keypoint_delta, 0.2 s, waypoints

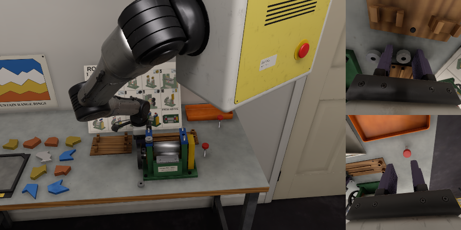R 199 642 1122, 0 100 0, 100 0 8, 30. L -140 814 968, 0 100 0, -8 0 100, 40. Base. Camera 830, 0 57 82, 100 1 0

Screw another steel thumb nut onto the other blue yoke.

R500500500 L500500500503500460497500540 B500500500
